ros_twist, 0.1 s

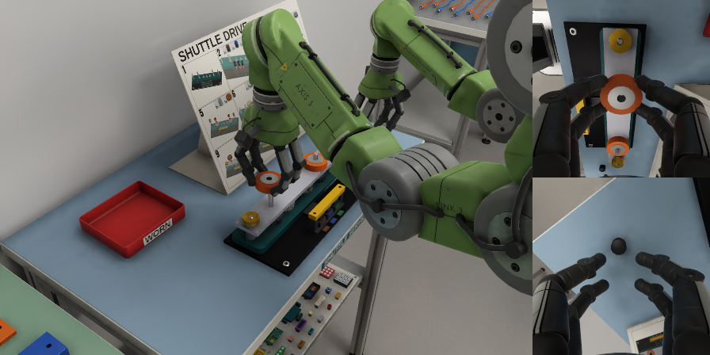R 438 -334 930, 0 1 -100, 50 87 0, 33, tips 18 -25 147, 18 24 146, -18 24 147, -18 -24 147. L 474 36 994, 0 0 -100, 100 0 0, 30, tips 19 23 146, 18 -23 146, -18 -23 147, -18 23 146. Base. Camera 75 637 1530, 45 -67 -59, -82 -57 2

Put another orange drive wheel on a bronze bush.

right_twist: {linear: {x: 0.000, y: 0.000, z: 0.000}, angular: {x: 0.00, y: 0.00, z: 0.00}}
right_gripper: {position: 0.033}
right_thumb: {thumb_x: 0.000, thumb_y: 0.000, thumb_z: 0.000}
right_index: {index_x: 0.000, index_y: 0.000, index_z: 0.000}
right_middle: {middle_x: 0.000, middle_y: 0.000, middle_z: 0.000}
right_ring: {ring_x: 0.000, ring_y: 0.000, ring_z: 0.000}
left_twist: {linear: {x: 0.001, y: -0.002, z: -0.021}, angular: {x: 0.00, y: 0.00, z: 0.00}}
left_gripper: {position: 0.015}
left_thumb: {thumb_x: 0.000, thumb_y: 0.000, thumb_z: 0.000}
left_index: {index_x: 0.000, index_y: 0.000, index_z: 0.000}
left_middle: {middle_x: 0.000, middle_y: 0.000, middle_z: 0.000}
left_ring: {ring_x: 0.000, ring_y: 0.000, ring_z: 0.000}
cmd_vel: {linear: {x: 0.000, y: 0.000}, angular: {z: 0.00}}
